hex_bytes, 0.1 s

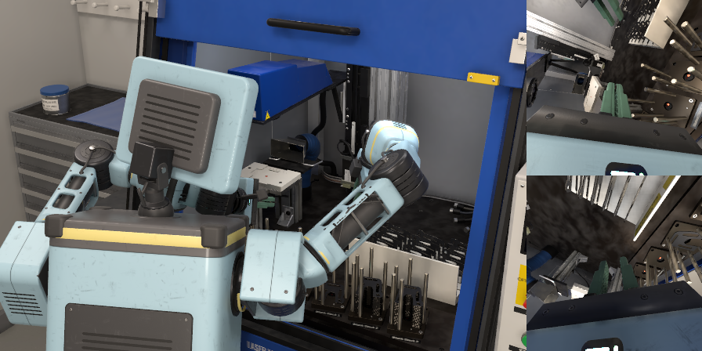R 223 863 1783, -26 92 29, 2 31 -95, 22. L -7 833 1703, 61 38 69, -9 90 -42, 2. Base. Camera 1083, -1 41 91, 100 2 0

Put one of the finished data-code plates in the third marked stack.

91A85D80E7A58A892FCC380C83D7DB78E7DC923FF9800800800
